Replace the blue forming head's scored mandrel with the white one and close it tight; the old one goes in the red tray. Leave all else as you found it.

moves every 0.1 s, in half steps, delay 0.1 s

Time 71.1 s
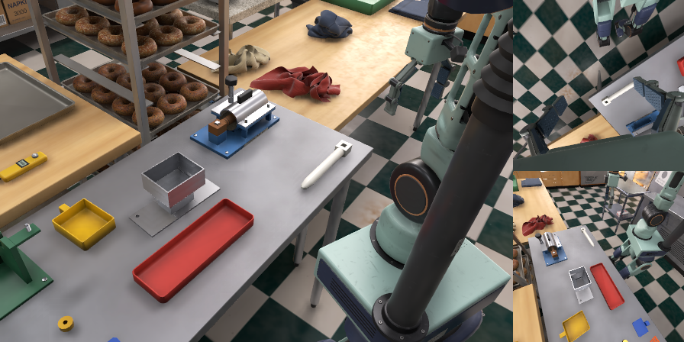C542 R593638469500600500414500449138e583536388

hold
B505498500
B516492500
B530485500
B540480501
B544478501
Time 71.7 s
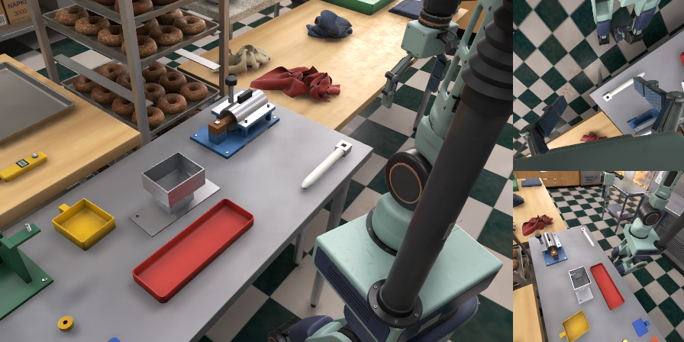C542 R592638479500600501414500449138e582536395

B541480500
B531485500
B516492500
hold
hold
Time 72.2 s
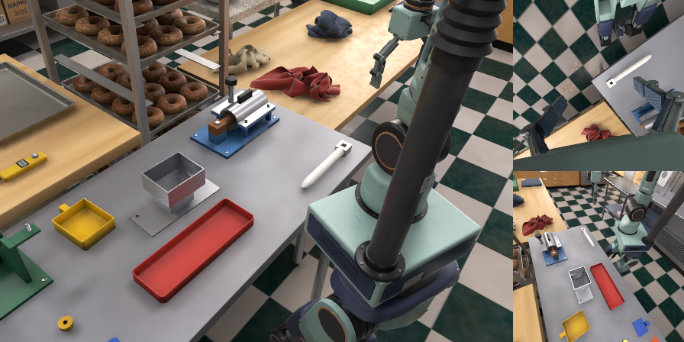C542 R591638498500600500414500449138e580536416

hold
hold
hold
hold
R478506512500510500460
R451512525500524500460
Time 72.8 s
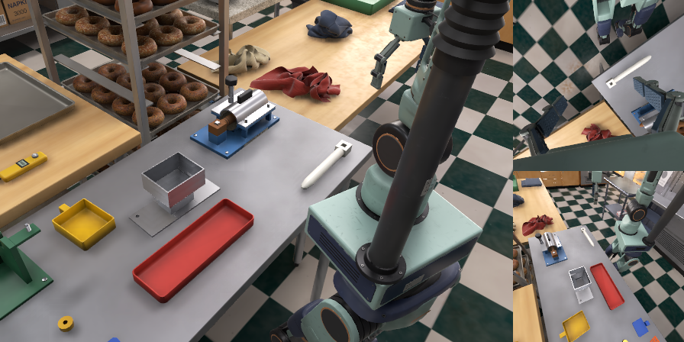C542 R591638497500600500414500449138e580536415

R421516538499544499460
R405520547500562500460
R392524551500578500460
R392524551500586500460
R389524554501596501469
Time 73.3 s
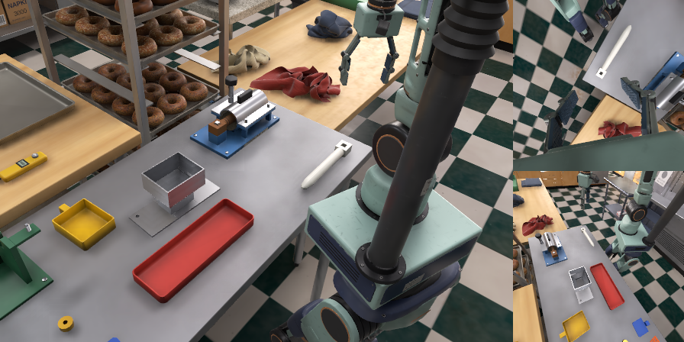C542 R570643507501600500400501493091e571537427

R390524553501602501500
R390524553501608501500
R391526555503612500500
R392524554503612500500e416538547
R393524553501608501500
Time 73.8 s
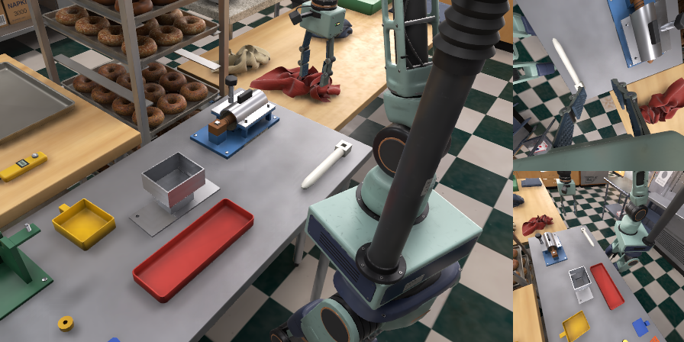C542 R539649522501600499439501579060e553543444

R393522553503606500500
R391524555503606500500
R390524555503598500500
R392524554501592501500
R396524552501580501500
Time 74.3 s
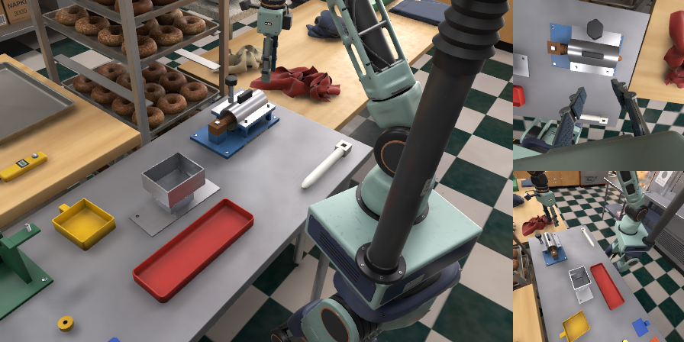C542 R509656536501600499533500595060e529559456

R400522551503568500500
R421518541503548500500
R451512528503528503500
R478504514503514503500
hold
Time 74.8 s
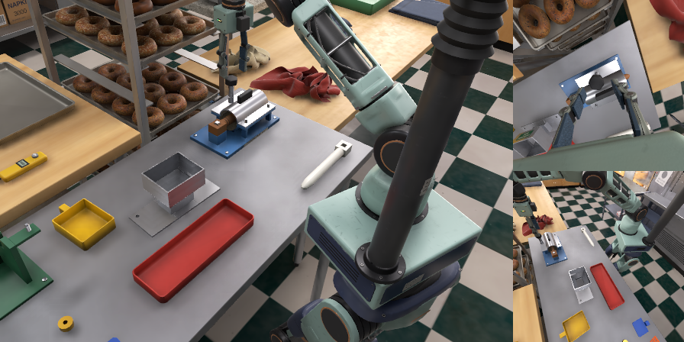C542 R486661548501600499577500564060e516579467

hold
R501498501
R500500500499504501492
R501510499499524501500
R501522496500542500500
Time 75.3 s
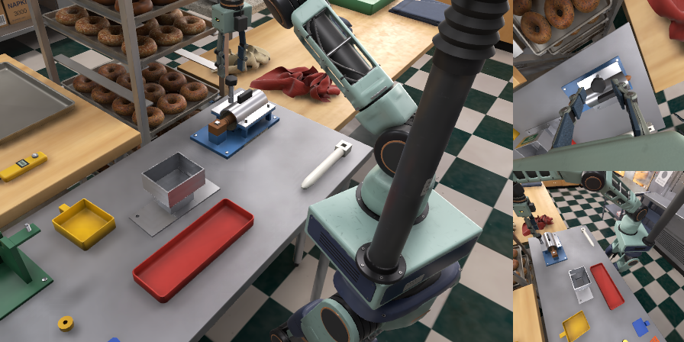C542 R485661548500600500579500562060e516580467

R501534496500534500500
R500538497
R501532501
R500522500500500500473
R500510500
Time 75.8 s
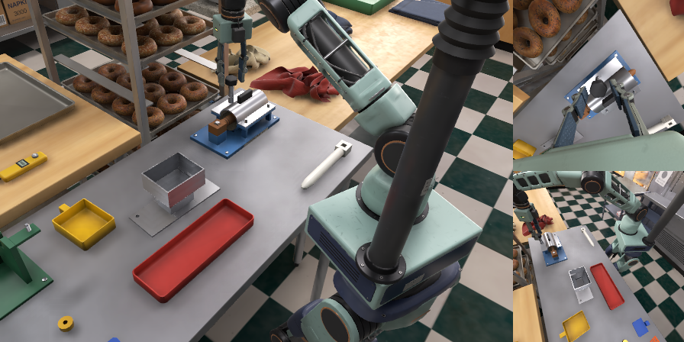C542 R485669548499600500590501544052e514582467

hold
R500500500
hold
hold
R500500500500492500500
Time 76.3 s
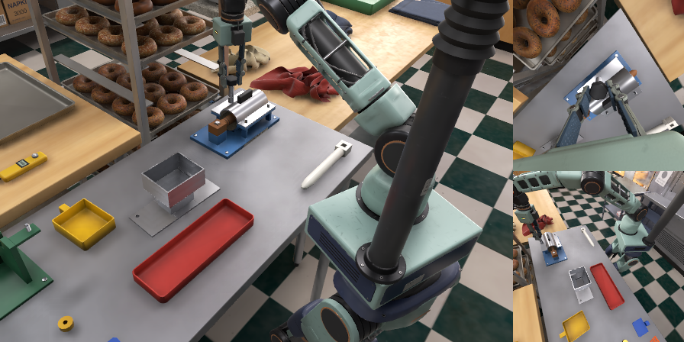C542 R485671548500600500590501543036e514582467

R500500500500452500500
R500500500501410501500
R500500500501390501500
R500500500500388500500
R500500500500386500500
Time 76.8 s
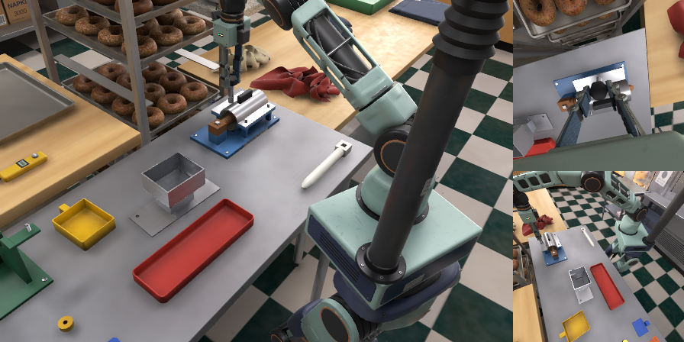C542 R485671548500600500553500585036e517581468

R501500499499388501500
R501500499499388501500
R500500500499388501500
R500500500499388501500
R500500500499390501500e514496508
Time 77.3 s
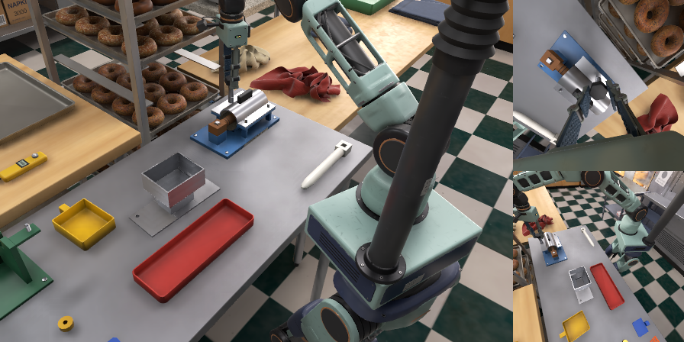C542 R485671548501600500450500587036e522578471

R500500500499388501500
R500500500499386501500
R500500500499388501500
R500500500499390501500
R500500500499388501500
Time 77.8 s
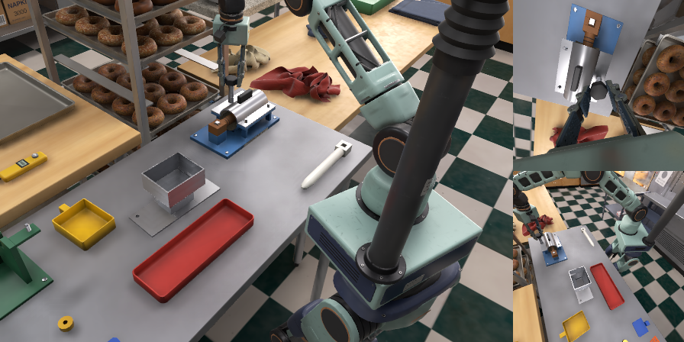C542 R485671548501600500400501499036e526577474

R500500500499386501500
R500500500499386501500
R500500500499390501500
R500500500497388500500
R500500500497386500500
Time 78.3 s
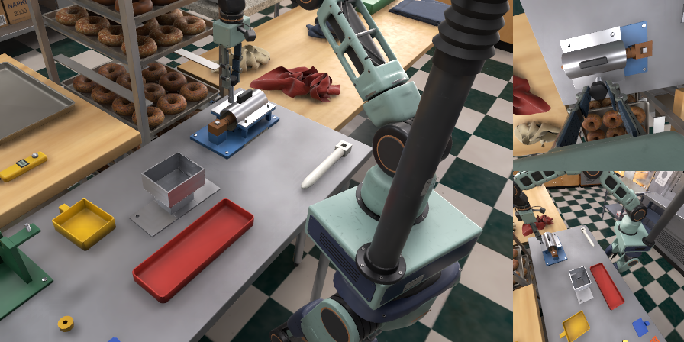C542 R485671548501600501452501412036e532575477

R500500500499388501500
R500500500499386501500
R500500500497388500500
R500500500497388500500
R500500500497388500500
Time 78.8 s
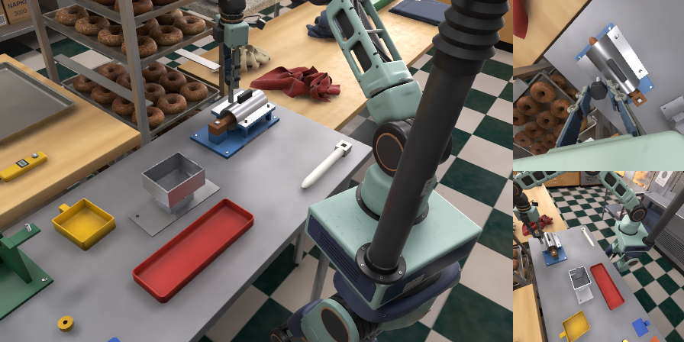C542 R485671548500600501555501416036e538576481

R500500500497386500500
R500498500497386500500
R500498500499388499500
R500498500500386500500
R500498500500394500500
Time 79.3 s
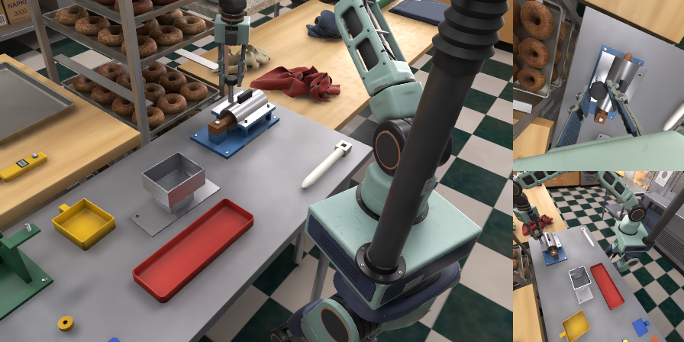C542 R485671548499600500600501506036e543578485

R500498500500434500500
R500498500500478500500
hold
hold
R500498500500500500511
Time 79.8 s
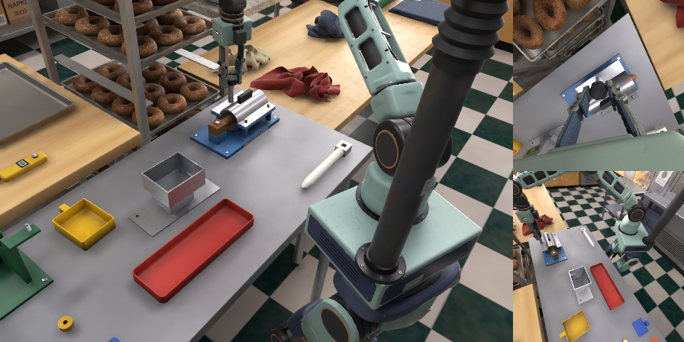C542 R485671548500600500584500555036e545579487

hold
hold
hold
R500502500500508500500
R501502499500548500500
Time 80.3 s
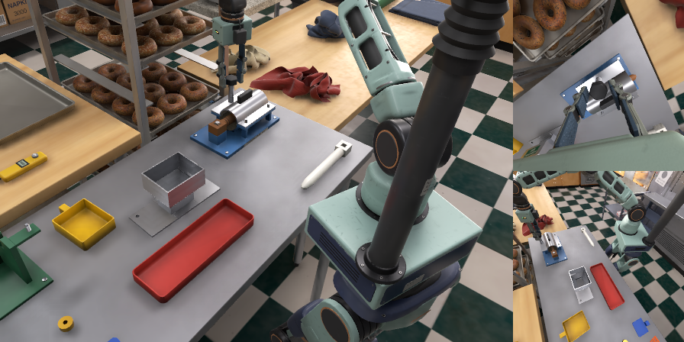C542 R485670548500600500584500555047e545579487

R501500499500590500500
R500500500500608500500
R500500500499610499500
R500500500499612499500
R500500500501612499500
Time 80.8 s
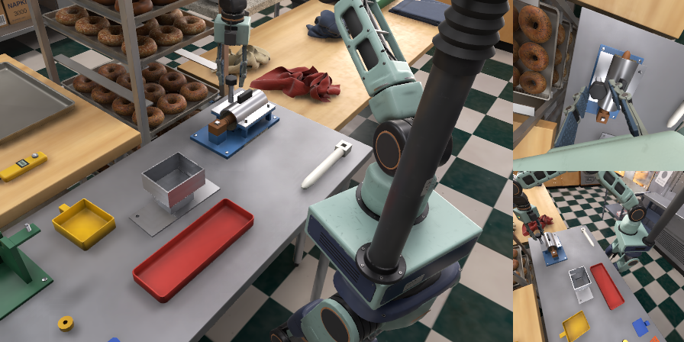C542 R486671548499600500598501480047e542577484

R500500500501614499500
R500500500500612500500
R500500500500612500500
R500500500499612499500
R500500500499614499500
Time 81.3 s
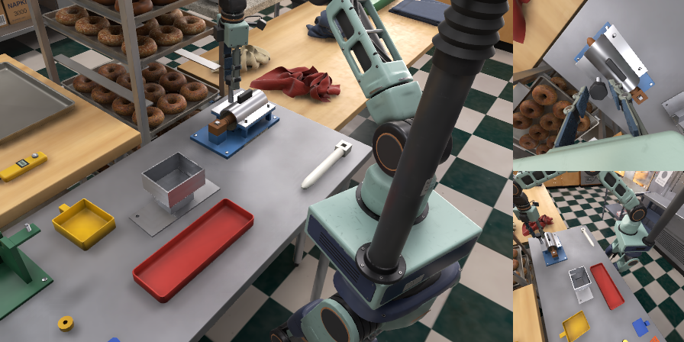C542 R486671548500600501530501405047e537576480

R500502500500612500500
R500500500501610499500
R501500499500612497500
R499500499500612500500
R500500500500612500500
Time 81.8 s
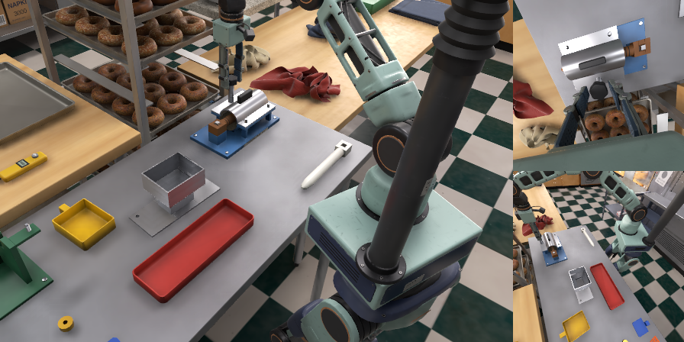C542 R485670548501600500431501428047e531576477

R500500500500610500500
R500502500500612500500
R500502500500614500500
R500500500499612499500
R500500500499612499500
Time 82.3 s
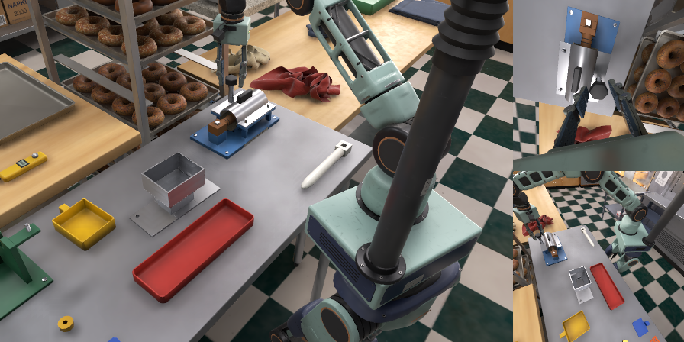C542 R485671548500600500404500526047e526577473

R500500500501612499500e474506483
R500500500501612499500
R499500499500612500500
R501500501500614500500
R501500501500614500500
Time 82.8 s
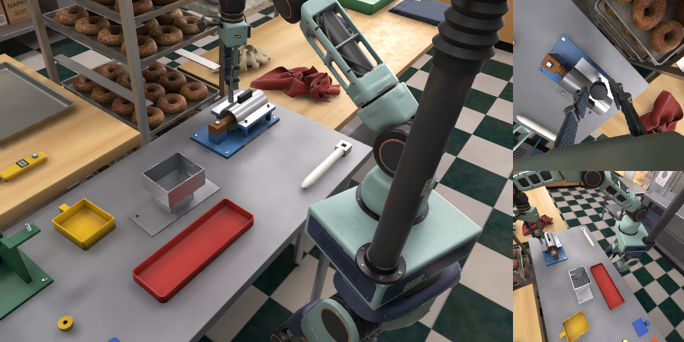C542 R485671547500600500476500597047e520579470

R500500500501612499500
R499500499500614497500
R500500500499612499500
R500502500500604500478
R500500500500566500500
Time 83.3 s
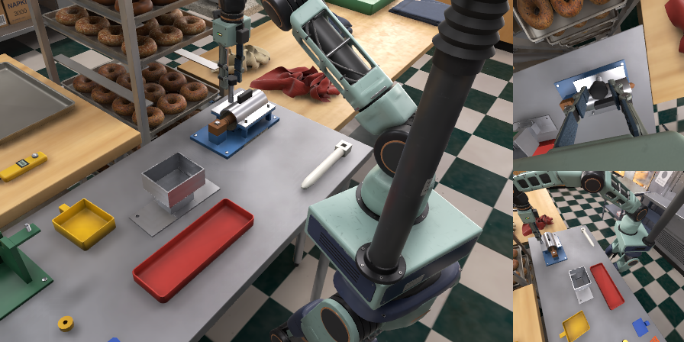C542 R485670547500600500573500568047e515581467

R499500499500522500500
hold
hold
hold
hold
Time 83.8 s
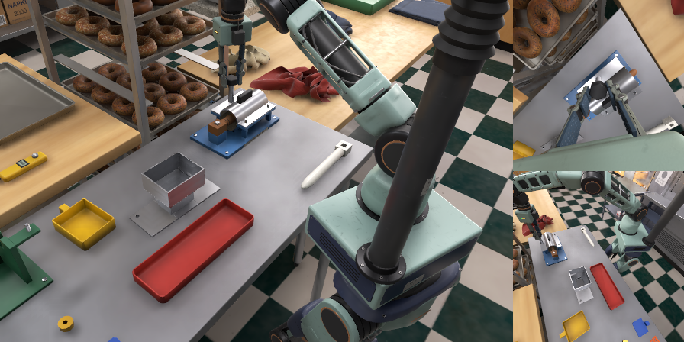C542 R485670547500600500590500543036e514582466

hold
R500500500500452500500
R500500500500404500500
R500500500500386500500
R500500500500388500500
R500500500501386501500
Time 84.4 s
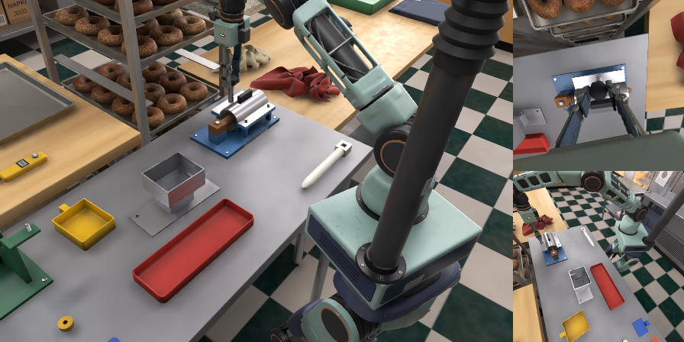C542 R485670548500600500544500590036e517580468

R500500500500386503500
R500500500499386501500
R500500500500388500500e511496508
R500500500499390501500
R501500499499388501500
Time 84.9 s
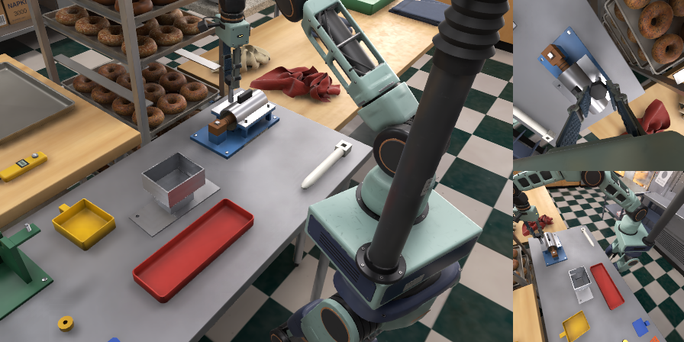C542 R485670548500600500441500581036e521578471

R501500499499388501500
R501500499499386501500
R501500499499388501500
R501500499499388501500
R501500499499388501500
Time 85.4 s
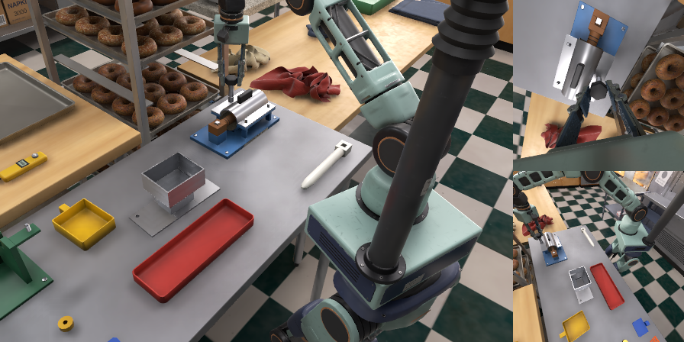C542 R485670548501600500401501488036e527577474

R501500499499388501500
R501500499499386501500
R501500499499388501500
R501500499499386501500
R501500499499386501500
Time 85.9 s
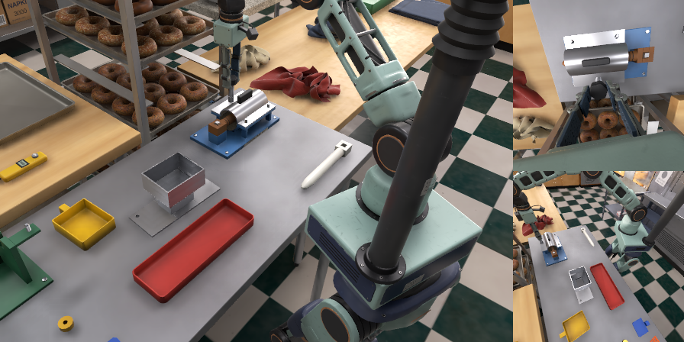C542 R485670548501600501462501407036e532576477

R503500500499388501500
R503500500497386500500
R503498500497390500500
R503498500497388500500
R501498501497388500500
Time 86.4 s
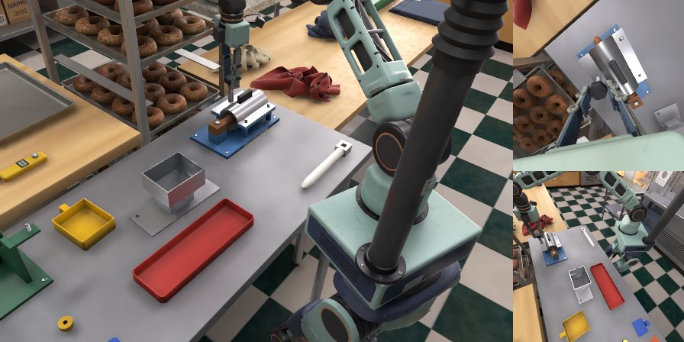C542 R485670547500600501563501422036e538576481

R501498501499388499500
R501498501500388500500
R501498501500388500500
R501498501500388500500
R500498500500394500500
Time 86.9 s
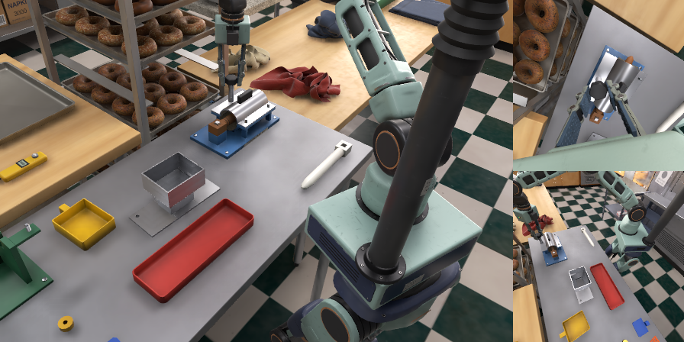C542 R485670547499600500598501518036e543577485

R500498500500436500500
R500498500500476500500
hold
hold
R500498500500500500511
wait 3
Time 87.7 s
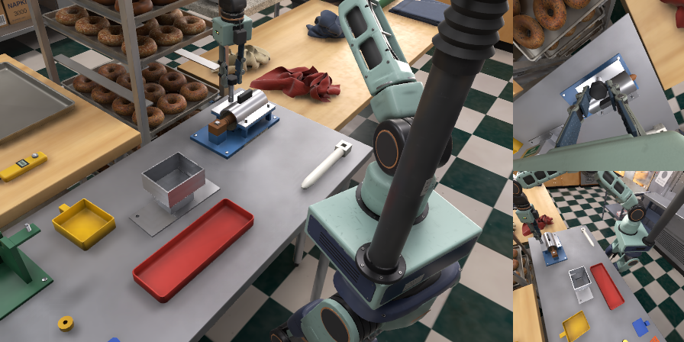C542 R485670547500600500584500555036e545579487

hold
hold
hold
R500502500
R500502500500508500500
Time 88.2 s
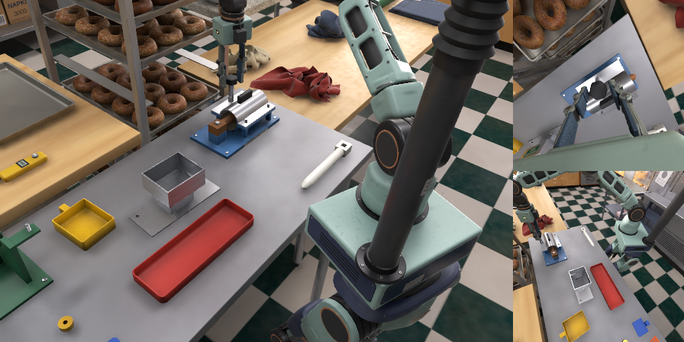C542 R485670548499600500584500555047e545579487

R500500500500548500500
R499500499500590500500
R500500500499608499500
R501500499499610499500
R500500500501612499500
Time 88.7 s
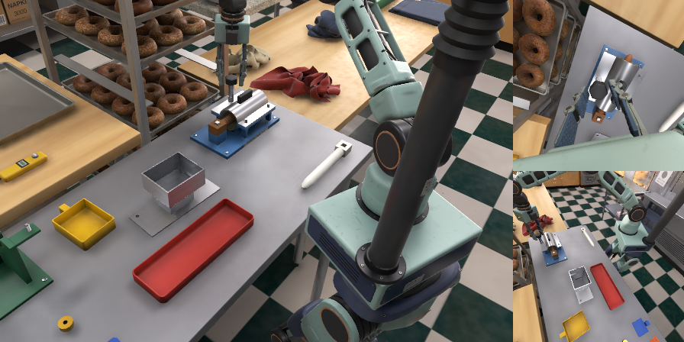C542 R485670548500600500600500491047e543578485

R500500500501614499500
R500500500500612500500
R501500501500612500500
R500500500499612499500
R499500499499614499500
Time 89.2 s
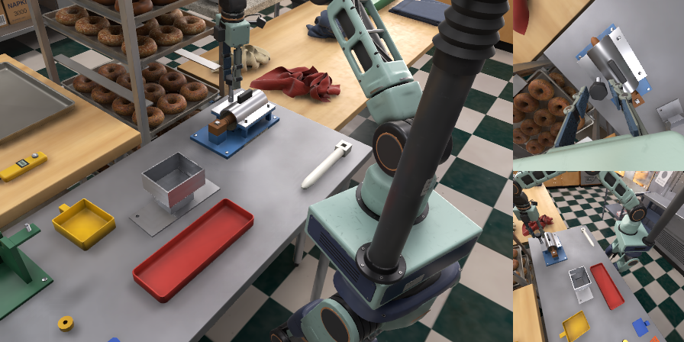C542 R486670548500600500539501408047e538576481

R500502500500612500500
R500500500501610499500
R501500499500610497500
R500500500500610500500
R500500500500612500500
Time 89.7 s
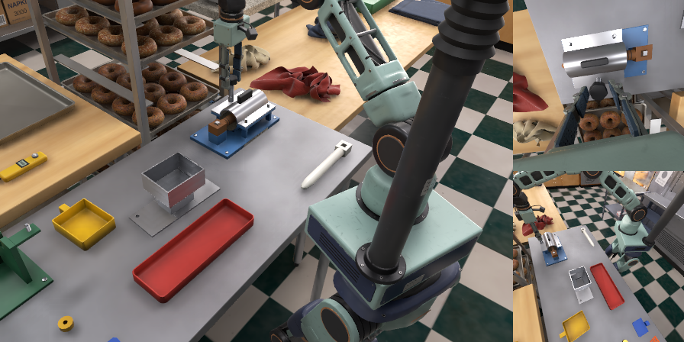C542 R485670547501600500439500421047e532576477

R500500500500614500500
R500500500500614500500
R500500500500614500500
R500500500499612499500
R500502500499612499500e473510485
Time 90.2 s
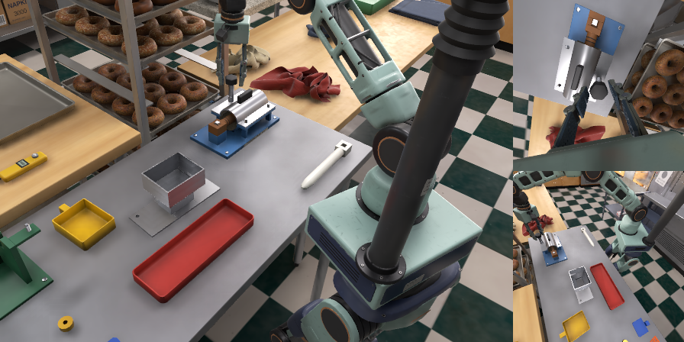C542 R485670547500600500401500515047e527576474

R500502500501614499500
R500500500501614499500
R500498500500610500500
R500500500500612500500
R500502500499612499500
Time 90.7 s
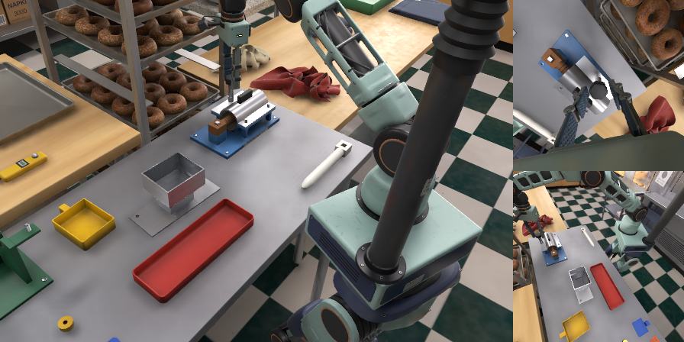C542 R485670548500600500466500594047e521578470

R500502500499614499500
R500500500501612499500
R500498500501612499500
R500500500500612500500
R500502500500606500478
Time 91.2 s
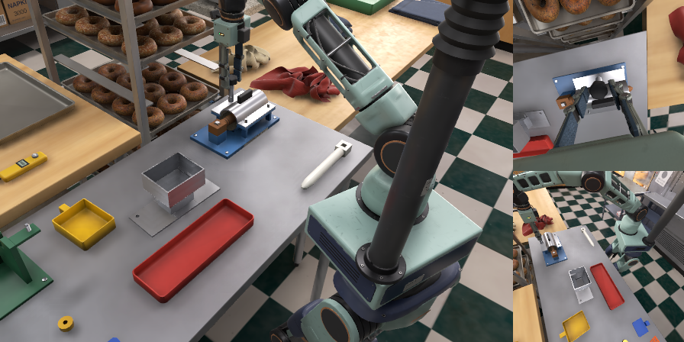C542 R485670547500600500566500575047e516581468

R500500500500564500500
R500500500500520500500
hold
hold
hold
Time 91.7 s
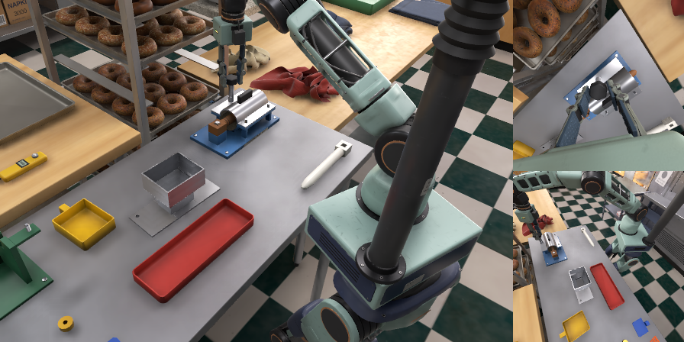C542 R485670548499600500590501544037e514582466

hold
hold
hold
hold
R501500499500454500500
R501500499500406500500
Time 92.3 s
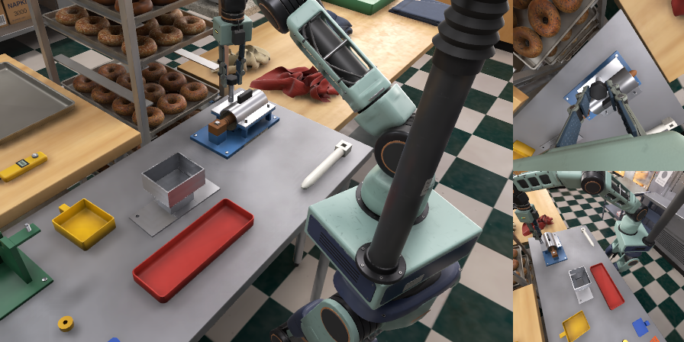C542 R485670548499600500588501548036e514582466

R500500500500388500500
R500500500500386500500
R501500499500386500500
R501500499500386500500
R501500499499388501500
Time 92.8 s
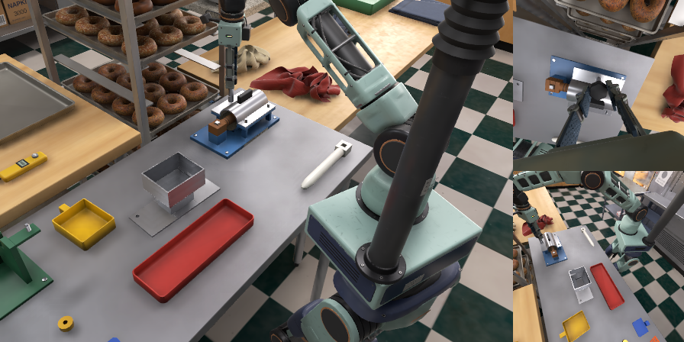C542 R485670548500600500502500600036e519579469

R501500499499388501500
R501500499499388501500
R501500499499388501500
R501498499499388501500
R501498499499388501500
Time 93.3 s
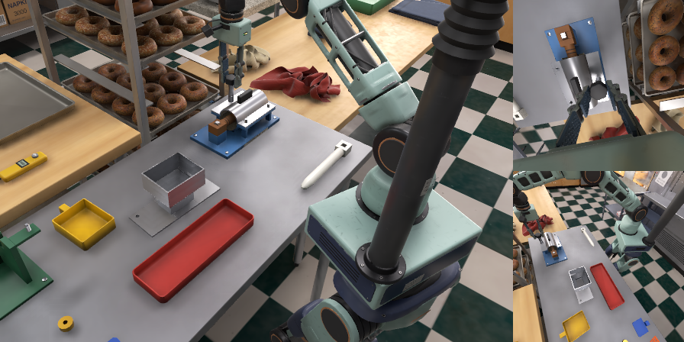C542 R485670548501600500413501550036e524577472

R501498499499386501500e514496508
R501498499499388501500
R501498499499388501500
R501498499499388501500
R501498499499388501500
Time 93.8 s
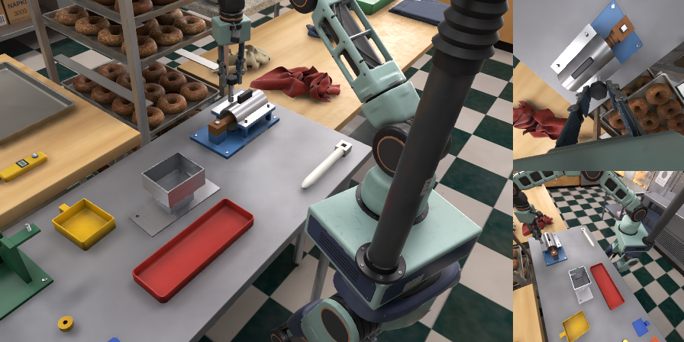C542 R485670548501600501414501449036e528576475

R501498499499386501500
R501498499499386501500
R501498499499388501500
R503498500497386500500
R503498500497388500500
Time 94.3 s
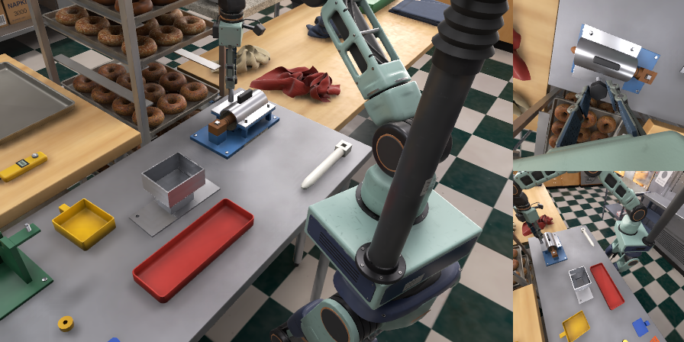C542 R485670548500600501504501400036e534575478

R503498500497388500500
R503498500497386500500
R503498500497388500500
R501498501499388499500
R500498500499388499500
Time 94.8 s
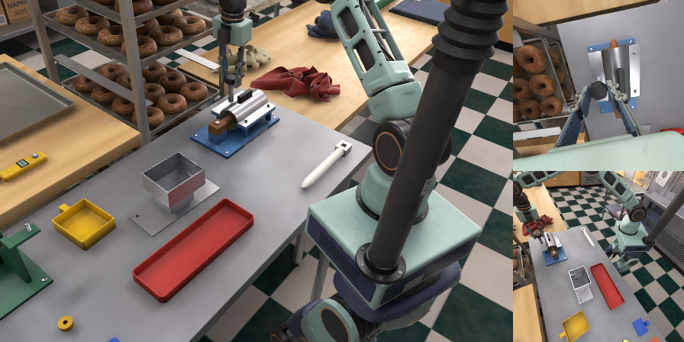C542 R485670548499600501590501456036e540576482

R501498501499388499500
R501498501500388500500
R500498500500394500500
R500498500500434500500
hold
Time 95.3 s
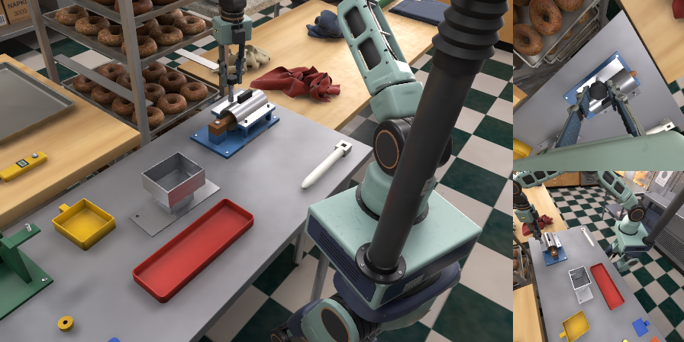C542 R485670548500600500586501551036e545579486

hold
R500498500500500500500
hold
R500498500500500500511
hold
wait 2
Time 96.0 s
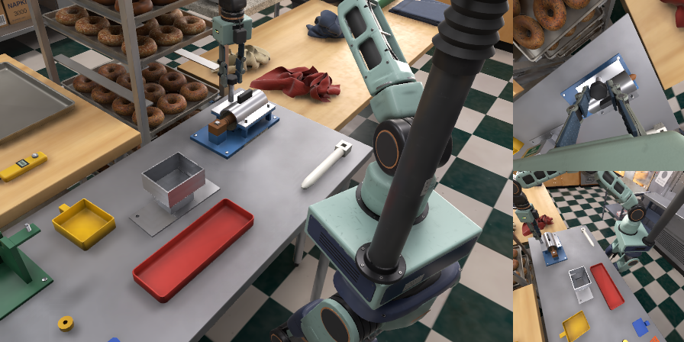C542 R485670548500600500584501554043e545579487

R500500500500508500500
R501500499500546500500
R501500499501588499500
R500502500501608499500
R499502499500610500500
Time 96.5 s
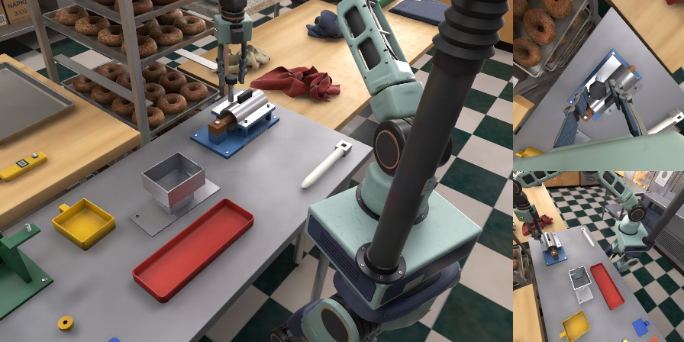C542 R486670548500600500597500522047e544578485

R500500500500612500500
R500498500500612500500
R499500499500610500500
R500500500499610499500
R500500500499612499500
